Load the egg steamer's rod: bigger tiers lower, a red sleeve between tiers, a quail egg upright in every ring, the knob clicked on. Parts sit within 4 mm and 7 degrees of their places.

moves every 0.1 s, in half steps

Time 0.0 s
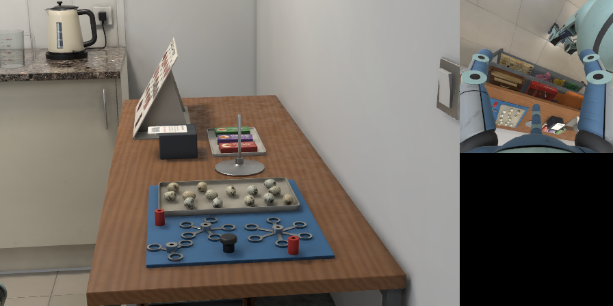C517 R325586635500600500502500600142t500418647i571541647m429541647e300480705

hold
B500499501
B501497503
B502494505
B503490508
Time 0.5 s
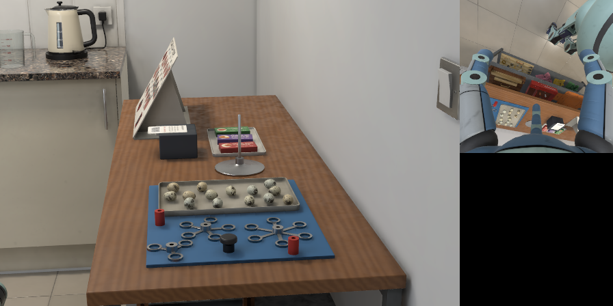C517 R326586634500600500501500600142t500418647i571541647m429541647e300480704

B504487511
B505484513
B506481516
B508478519
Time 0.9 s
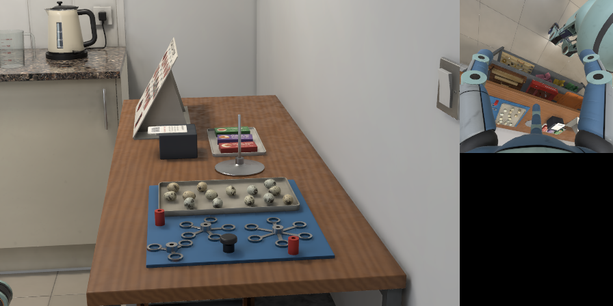C517 R330586630500600500498500600142t500418647i571541647m429541647e302480697

B509476521
B509474522
B509471524
B510469526
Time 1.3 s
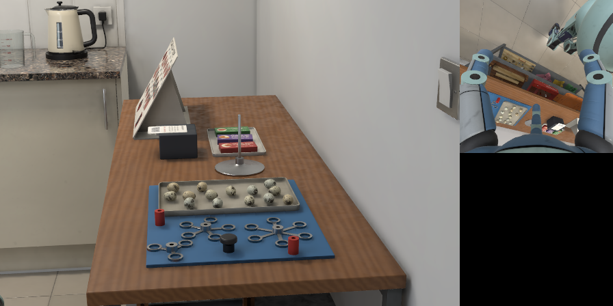C517 R340586620499600500490500600142t500418647i571541647m429541647e306480686

B511467528
B512466530
B513464531
B513463532
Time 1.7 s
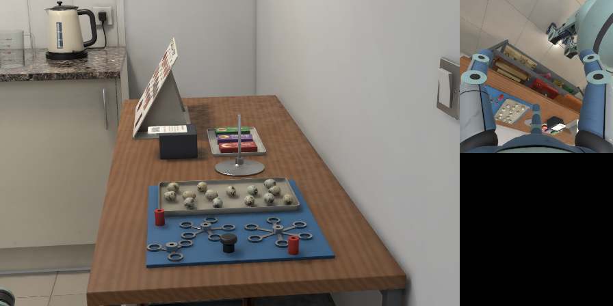C517 R352586609499600500482500598142t500418647i571541647m429541647e313480673

B513462532
B513462533
B513462533
B513462533
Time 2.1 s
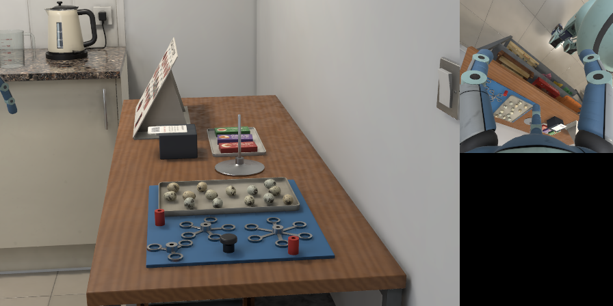C517 R367586599499600500472500596142t500418647i571541647m429541647e321480658

B514461533
B514462533
B513463532
B512463531
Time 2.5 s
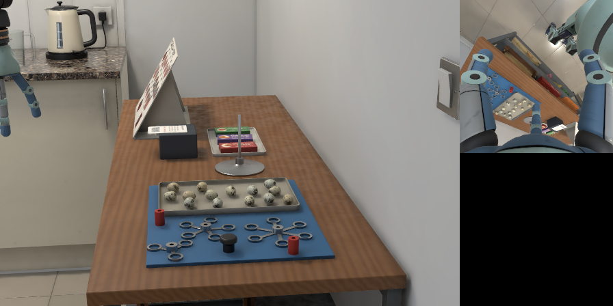C517 R383587590499600500462500593142t500418647i571541647m429541647e332480644

B512464530
B512466529
B511468528
B510469527
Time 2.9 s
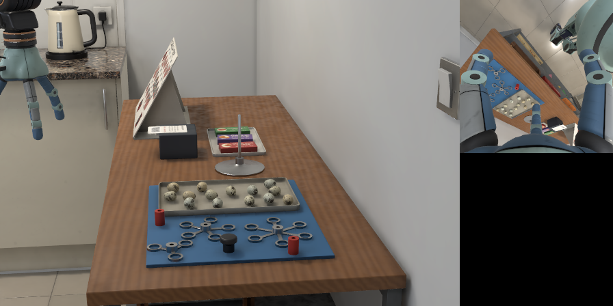C517 R398586583499600500454500589142t500418647i571541647m429541647e342480632

B510472525
B509474522
B508476520
B507479518
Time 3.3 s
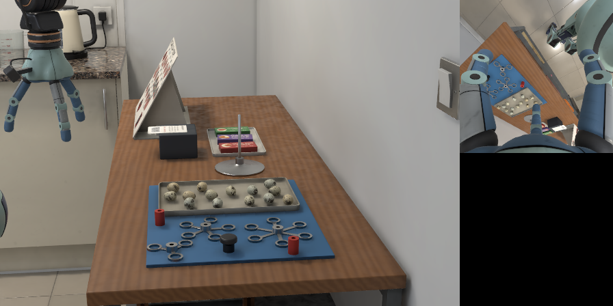C517 R409586579499600500449500586142t500418647i571541647m429541647e351480624

B506482516
B505485513
B504487510
B503490508
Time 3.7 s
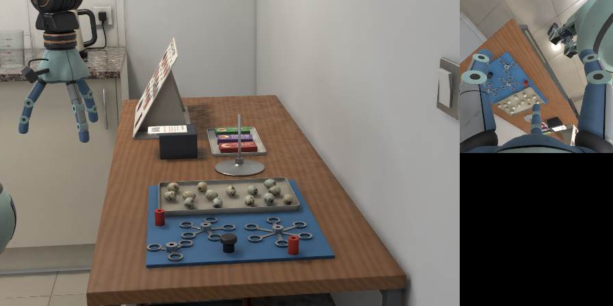C517 R417586577499600500445500583142t500418647i571541647m429541647e356480620

B502494505
hold
hold
hold
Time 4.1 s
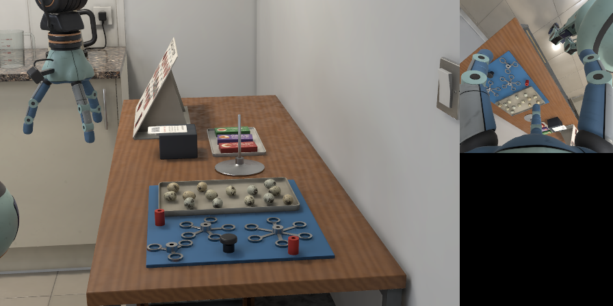C517 R419586576499600500444500583142t500418647i571541647m429541647e357480619

hold
hold
B502501500
B510504501
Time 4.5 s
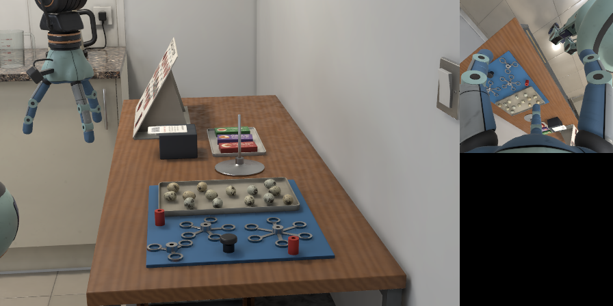C517 R419586576499600500444500583142t500418647i571541647m429541647e357480619

B519507502
B522507502
B515505501
hold
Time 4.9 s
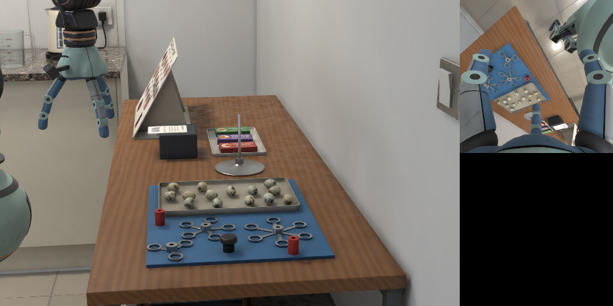C517 R425586584499600500444500583142t500418647i571541647m429541647e362480626

hold
hold
hold
hold
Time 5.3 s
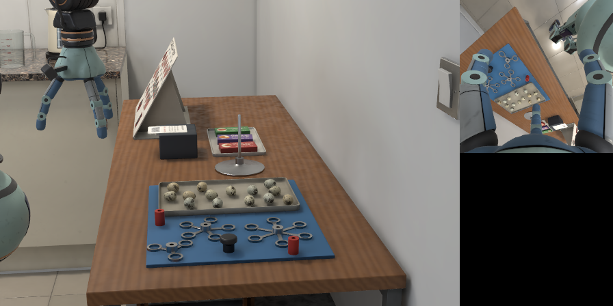C517 R423586583500600500444500583142t500418647i571541647m429541647e362480625

hold
hold
R508502516500504500500t500502501i498499501m502499501
R520504537500508500500t500509503i488493504m512493504
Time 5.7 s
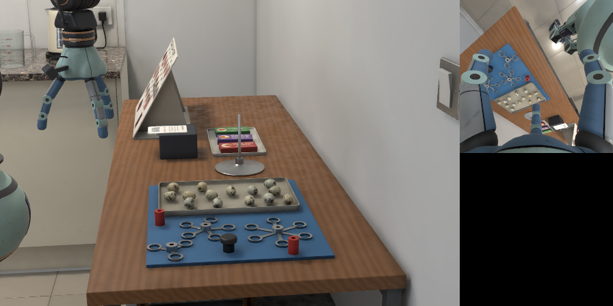C517 R424587585499600500445500583142t500418647i571541647m429541647e362480625

R532506560500512500500t500505500i496498500m504498500
R543508577500516500500t500507499
R547506588502520499500t500500498i502501497m498501497
R549504592502524499500t500506499i494497499m506497499
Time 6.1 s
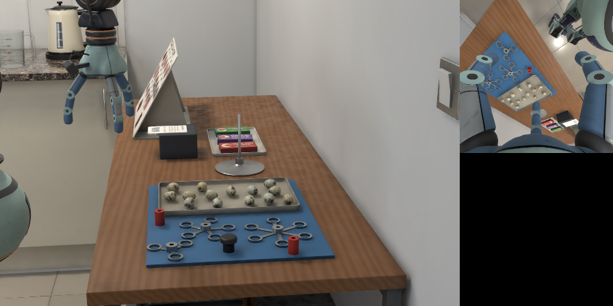C517 R433588600499600499455500589134t500427647i565538647m435538647e364480624

R551504593502526499500t500506502i490494503m510494503
R551504593502528499500t500519502i475485503m525485503
R550504596502530499500t500506499i498499499m502499499
R550502596502530499500t500504498i498499497m502499497
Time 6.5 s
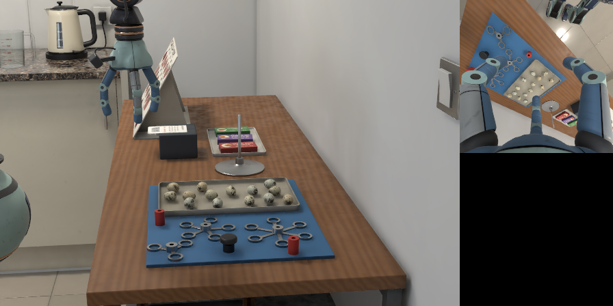C517 R444589620499600499474501597098t500440648i548528650m452528650e371481624

R551502593502532499500t500500498i505503497m495503497
R551502593503534498500t500505499i496498498m504498498
R551502593503534498500t500502500i497498500m503498500
R551502593502534499500t500509500i492495500m508495500
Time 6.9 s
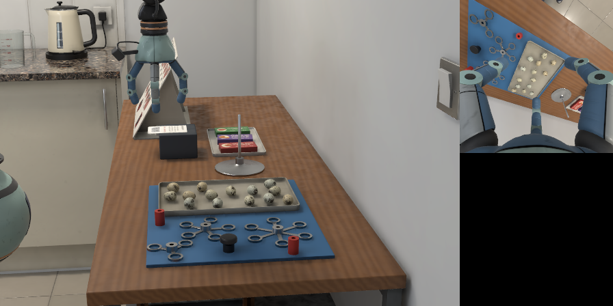C517 R456589640500600499499501600100t500442646i550529646m450529646e381484628

R551502593502534499500t500503500i495497500m505497500
R552502595503534498500t500509500i491495500m509495500
R551502593503534498500t500507500i496498500m504498500
R551504591503534498500t500508500i491495500m509495500
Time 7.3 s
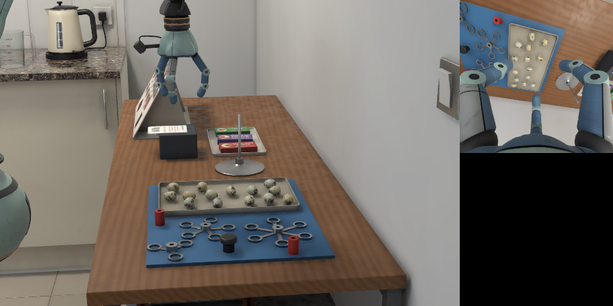C517 R467589660501600499524501597082t500451647i542524647m458524647e393489635

R551504593503536498500t500504500i496498500m504498500
R551506593503534498500t500509500i492495500m508495500
R551508593503534498500t500509499i490494498m510494498
R549508592503532498500t500519496i477487493m523487493
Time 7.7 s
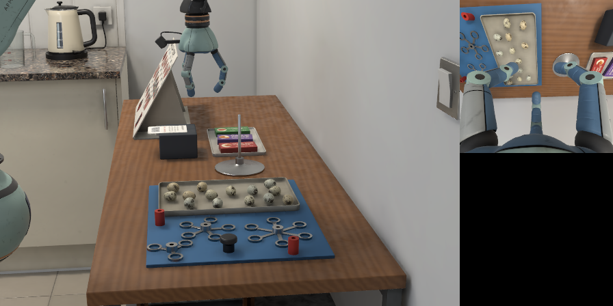C517 R477590678501600500546500589067t500458647i536521647m464521647e405498644

R549510592503532498500t500505500i496498500m504498500
R551514593503530498500t500503501i499499502m501500502
R551518593503528498500t500501502i502501503m498501503
R549524592505528497500i498499501m502499501
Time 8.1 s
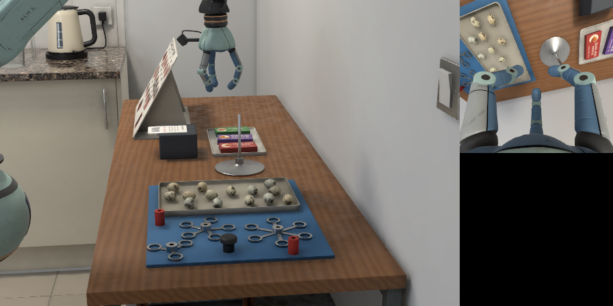C517 R490593701502600501568498574046t500468646i527515646m473516646e416513656

R546530582505526497500t500504500i496498500m504498500
R542538575503522498500
R534546559503518498500t500512496i486492494m514492494
R525550541503514498500t500502500i499499500m501499500
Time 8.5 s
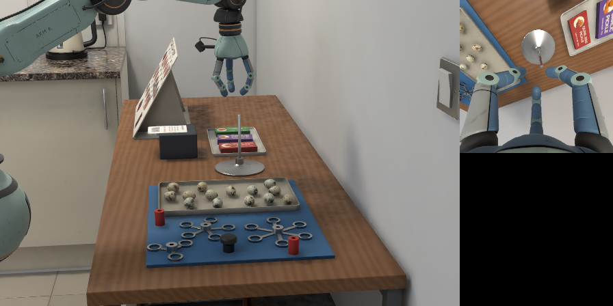C517 R499601717504600502579496561033t500474646i521512645m479512645e425534667

R514546522502508499500t500509497i489493495m511493495
R506538510502504499500t500496502i506503503m494503503
R504522502
hold
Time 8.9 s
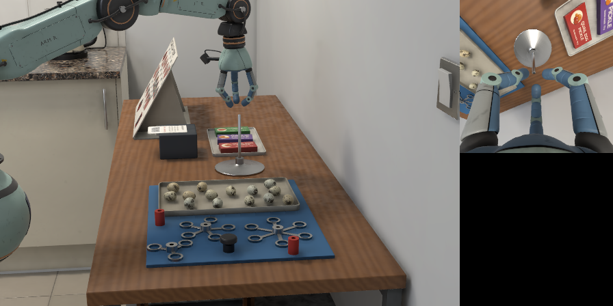C517 R501609720504600503582495557026t500477645i517510644m483510644e427541669

R500500500
hold
hold
R504516495
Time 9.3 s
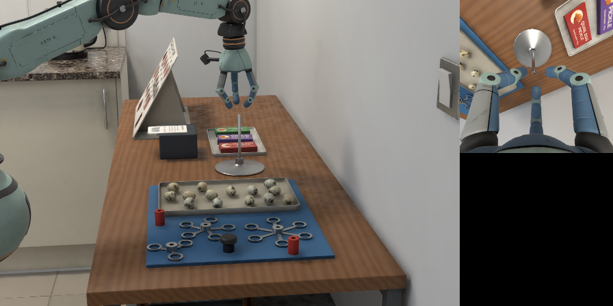C517 R501609720505600503582494557036t500474646i522513647m478513647e427540669

R506534491501500502500
R506542491
R504540495
R501538497
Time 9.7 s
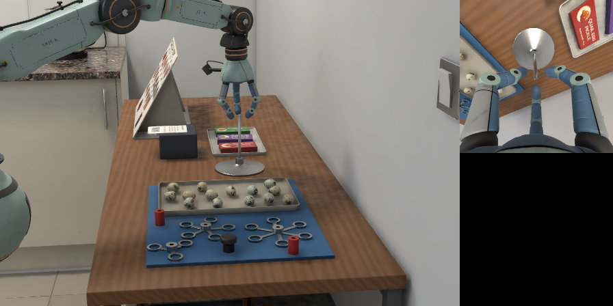C517 R502616718504600503582495557036t500474646i522513647m478513647e428543668

R500532500t500505500i496498500m504498500
R500520500
R500508500t500505500i496498500m504498500
Rt500505500i496498500m504497500
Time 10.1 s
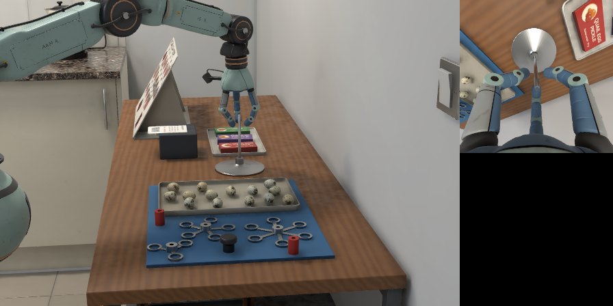C517 R502622718504600503582495557028t500478646i519511647m481511647e429544669

Rt500505500i496498500m504497500
Rt500505500i496498500m504497500
Rt500505500i496497500m505498500
Rt500505500i496497500m505498500
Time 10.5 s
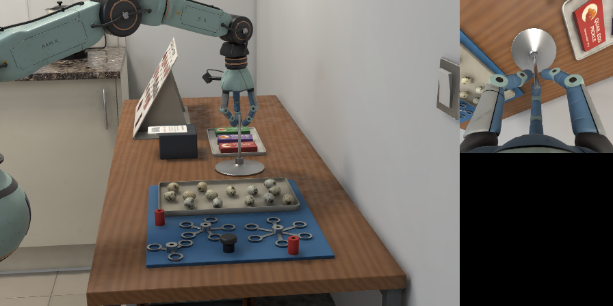C517 R502622718504600503582495557016t500485646i515508647m485508647e429544669

Rt500505500i495497500m505498500
Rt500505500i495498500m505497500
Rt500505500i495498500m505497500
Rt500501500i495497500m505497500
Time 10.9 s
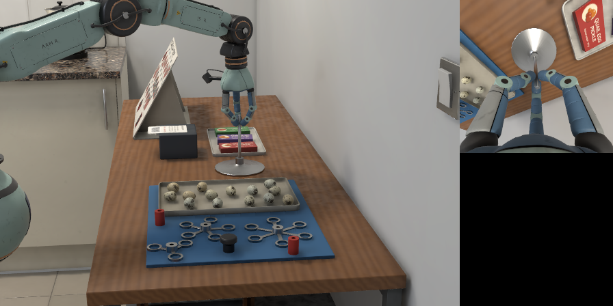C517 R502622718504600503582495557006t500490647i510506647m490506647e429544669

Rt500501499i498499499m502498499
Rt500508496i491495494m510494494
R500498500t500514492i483491488m517490487
R500482500t500518489i479488484m522487483
R500462500t500517490
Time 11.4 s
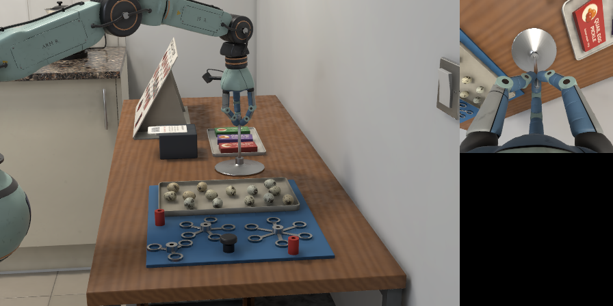C517 R502622718504600503582495557002t500491646i508505646m492505647e429544668

R489442497
R470430493500498500500
R441434487500496500500
R413448481500494500500
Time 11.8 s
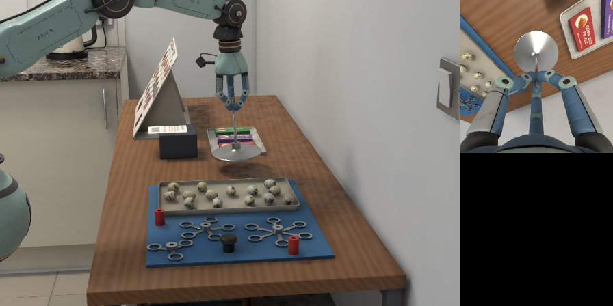C517 R498611717504600503581495558002t500492646i508504646m492505647e423530666

R395462475500492500500
R388474475500490500500
R388486475498490501500
R389496477499492503500
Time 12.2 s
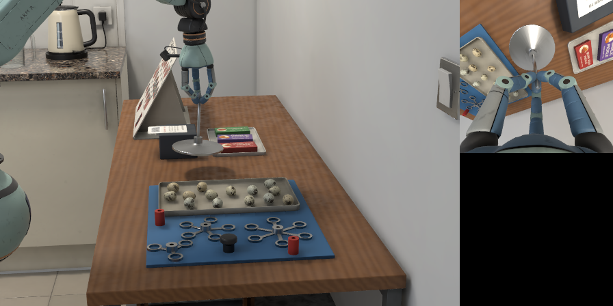C517 R475605713505600504577494563002t500492646i508504646m492505647e408508660

R398516479499492503500
R412534479498492501500
R439550486
R470554493501496502500
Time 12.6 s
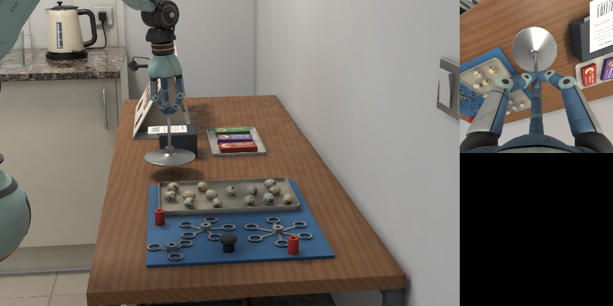C517 R454613709504600503573495568002t500492646i508504646m492505647e399501657

R489544497501498502500
R499526498
R500518500
R500514500
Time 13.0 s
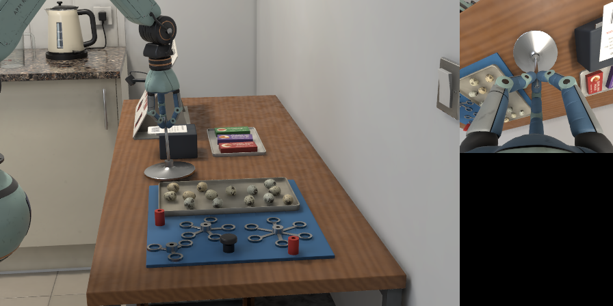C517 R453621709504600504573495568002t500492646i508504646m492505647e402504660

R499506498
R496508498t500512493i484492490m516489489
Rt500504498i494498497m506496497
Rt500499500i501501500m499500500
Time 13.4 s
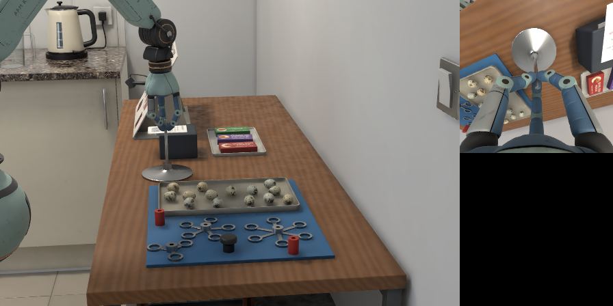C517 R452622708504600504573494568003t500492646i509504646m492506647e402504660

Rt500497500i502502500m497501500
Rt500495500i504502500m496502500
Rt500483500i514508500m486508499
Rt500485500
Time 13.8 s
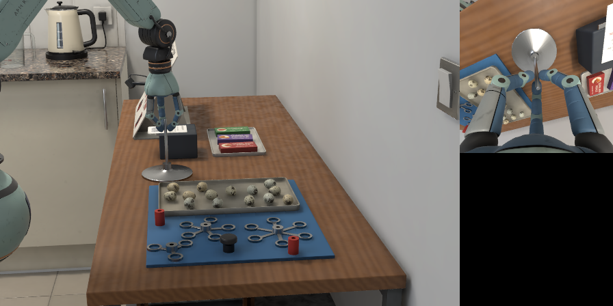C517 R452623708503600504573495568016t500484646i514508646m486509647e402504660

Rt500490500i509506500m491505500
Ri503502500
Rm499500500
hold
hold
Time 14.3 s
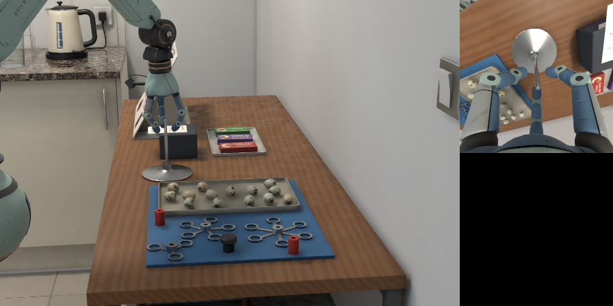C517 R452623708503600504573495568036t500474646i523513646m478513646e402504660

R500480500
R500460500
R500444500
R503438498
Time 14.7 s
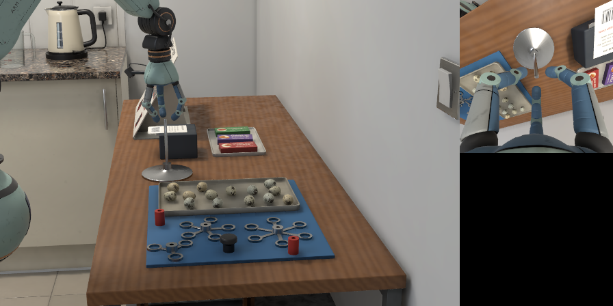C517 R452613708504600504573495568036t500474646i523513646m477513646e399501658

R515450482498502501500
R527470460498506501500
R545484435498510501500
R558492415498512501500
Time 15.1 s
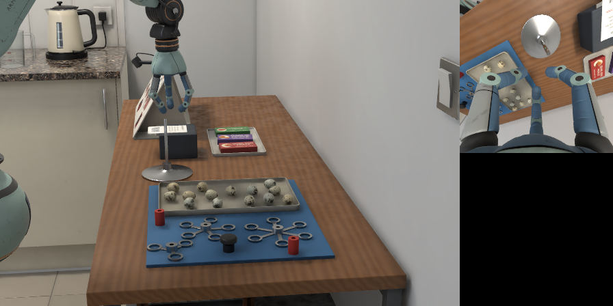C517 R459607697503600503576496564036t500474646i523513646m477513646e399498652

R569500399498516501500
R576508390498518501500
R578512386496520500500
R576516387496522500500
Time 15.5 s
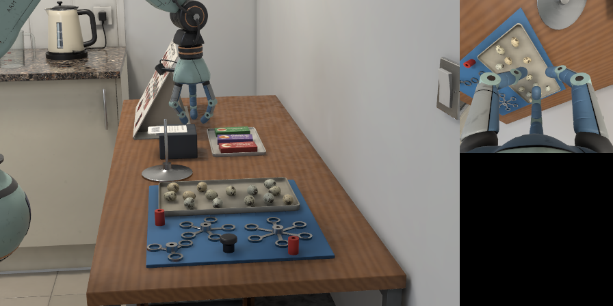C517 R473608676502600502584497555036t500474646i523513646m477513646e406499644

R574520388498522501500
R576522387498522501500
R576524390497524499500
R576528390497524499500
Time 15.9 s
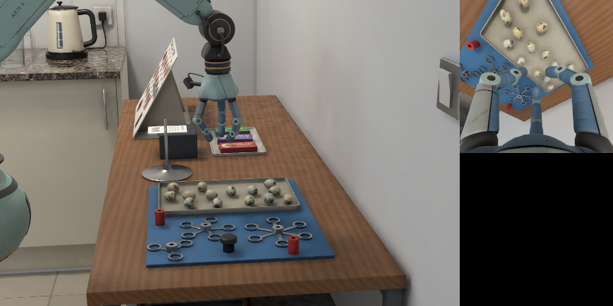C517 R489613652501600501592499540036t500474646i523513646m477513646e416505636

R574532388498524501500
R576536390498522501500
R572540392497522499500
R571546395499520498500
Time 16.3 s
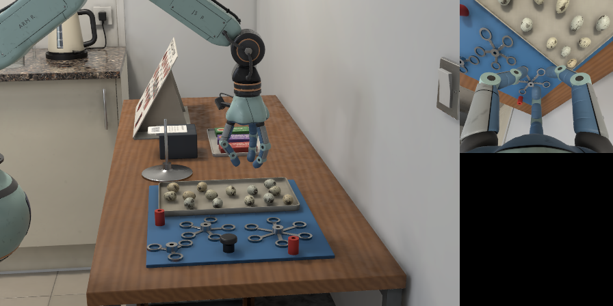C517 R505621627500600500597500523036t500474646i523513646m477513646e429516626

R568554401500518500500
R560562411500516500500
R545564435499512498500
R530562458499508498500
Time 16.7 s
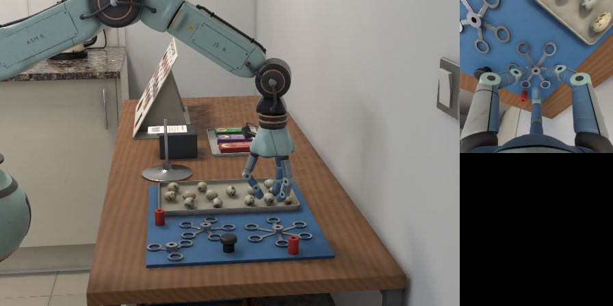C517 R518635607499600500599501511036t500474646i523513646m477513646e440533616

R515554479499506498500
R506542491
R502522499
hold
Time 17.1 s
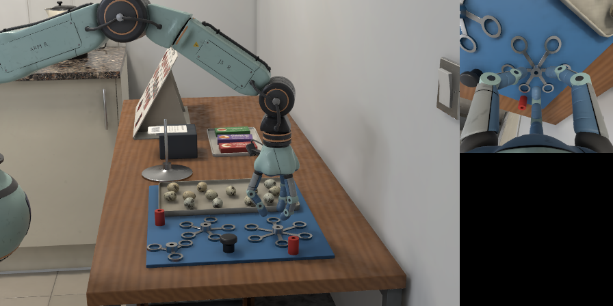C517 R519642605500600500600500509036t500474646i523513646m477513646e443540614

hold
hold
hold
R501512497
R504524495
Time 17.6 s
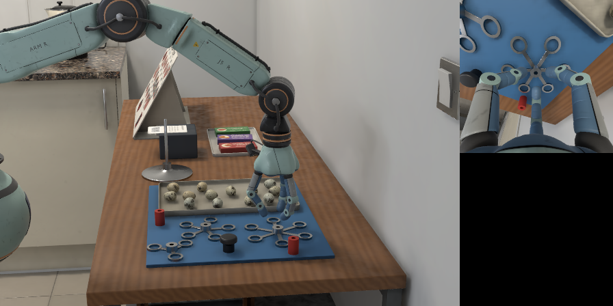C517 R519643605500600500600500509036t500474646i523513646m477513646e443540614

R506528494
R504526495
R501522497
R499520498t500505500i495497500m504497500
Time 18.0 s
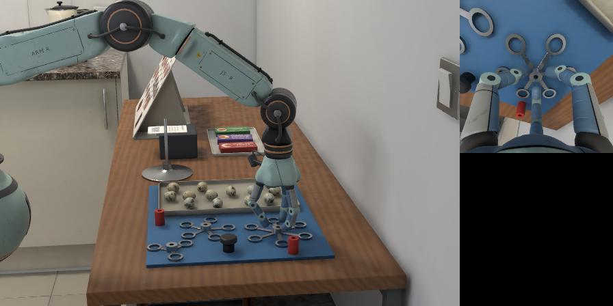C517 R520649604500600500600500509036t500474646i523513646m477513646e445545614

R502512499t500511500i490494500m510494500
R502504499t500511500m510494500
Rt500503499i496498498m504498498
R500500500t500504497i493496496m507496496
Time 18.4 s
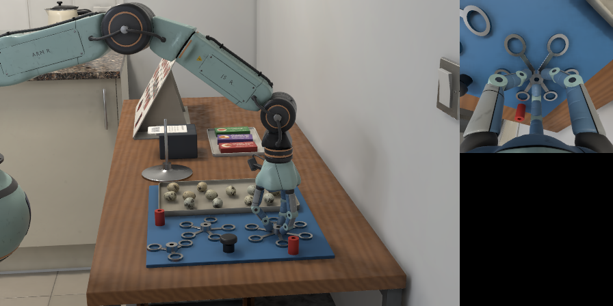C517 R520650604500600500600500509020t500482647i515509647m484510647e445546613

Rt500506496i492496495m508495494
Rt500506497m508495496
Rt500505498i493497497
R500496500m507495497
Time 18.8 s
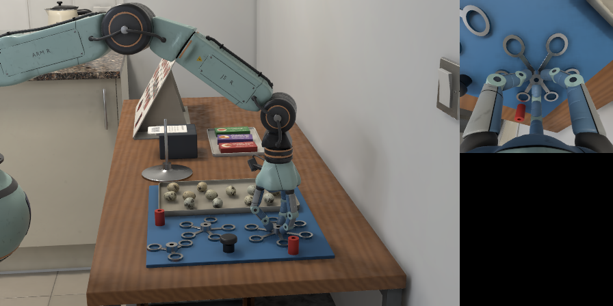C517 R520650604500600500600500509018t500483645i514508645m484509646e445546613

R500482500
R498466501
R495448508500496500500
R489438516500494500500m508494496
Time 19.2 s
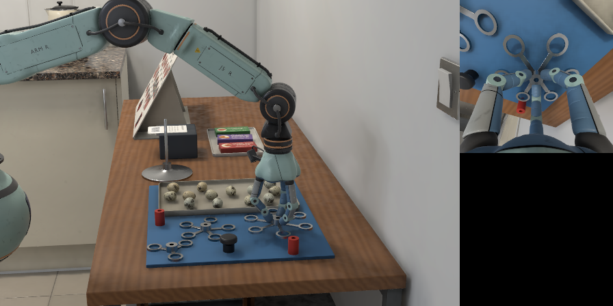C517 R520645604500600500600500509019t500483646i514508645m484509646e443541614

R477432535500490500500t500507497i492496496m509494495
R464434553500488500500t500508496i490495495m511493494
R452436572499484503500
R443438587499480503500t500508496
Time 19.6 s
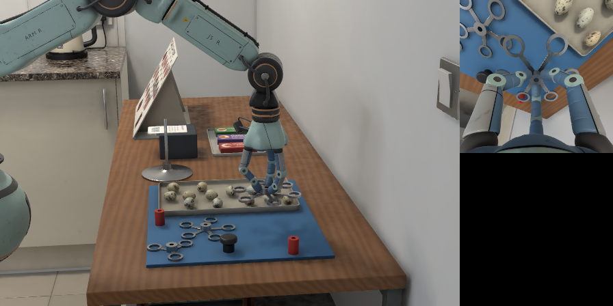C517 R513629615500600500598500519018t500483645i514508645m484509646e436526620

R437444595499476503500
R433448598501474502500m511492494
R432454599501474502500
R433458600501474502500
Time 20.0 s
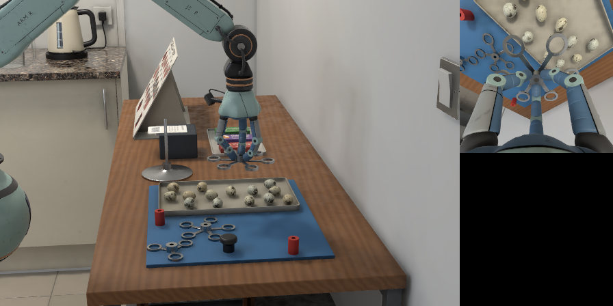C517 R499618636500600499593500537018t500483645i514508645m484509646e424511630

R434462602501472502500
R434466602499472503500
R432468603499472503500
R431470601501472502500
